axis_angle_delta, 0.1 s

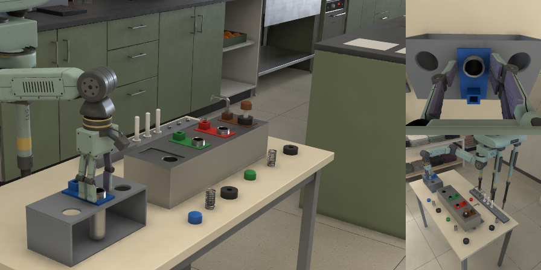R 753 -224 133, 0 0 -100, 0 -100 0, 54. Base. Camera 1713 -1282 753, -51 80 -32, 83 56 5

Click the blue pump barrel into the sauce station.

position: 0.0 0.0 0.0; gripper: 1.4
base: 0.0 0.0 0.0
